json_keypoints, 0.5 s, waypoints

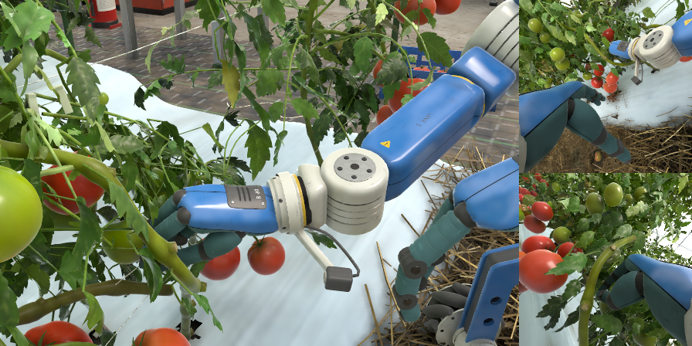R 695 6 362, 75 -1 -66, 64 27 72, 0, tips 16 42 122, 17 53 124, 6 45 63. L 417 146 439, 0 0 -100, -100 0 0, 96, tips 15 12 123, 21 -106 124, 4 -106 125. Camera 585 436 705, 0 -87 -49, -100 1 -1
{"right": {"points": [604.4, 6.4, 440.7, 688.3, 3.0, 354.4, 701.0, 8.4, 368.9], "thumb": [15.8, 41.6, 122.4], "index": [17.1, 52.5, 123.6], "middle": [6.3, 45.3, 63.1]}, "left": {"points": [417.1, 146.2, 558.5, 358.9, 146.1, 438.6, 474.9, 146.1, 438.4], "thumb": [15.1, 12.0, 123.1], "index": [21.2, -105.7, 124.2], "middle": [4.1, -106.2, 125.3]}}

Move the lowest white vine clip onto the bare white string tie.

{"right": {"points": [598.7, 2.2, 442.0, 682.5, -0.9, 355.6, 695.3, 4.4, 370.1], "thumb": [18.2, 51.9, 118.5], "index": [18.5, 41.1, 118.7], "middle": [6.3, 45.2, 61.5]}, "left": {"points": [416.9, 145.9, 558.4, 358.8, 145.9, 438.5, 474.8, 145.9, 438.3]}}
